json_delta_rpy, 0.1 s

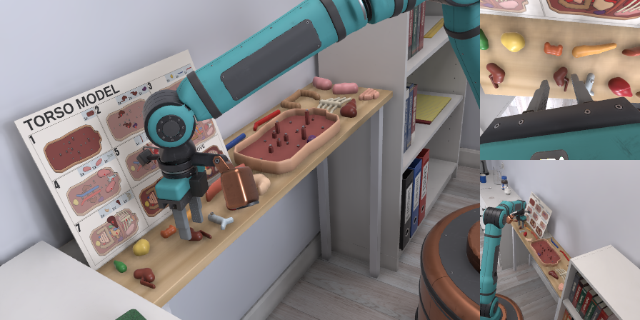R 758 382 782, 1 0 -100, -8 -100 0, 44. Camera 411 1032 1292, 29 -83 -47, -96 -26 -13

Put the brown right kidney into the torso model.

{"arm": {"position": {"x": 0.2, "y": -0.7, "z": -2.8}, "grip": 0.35}}
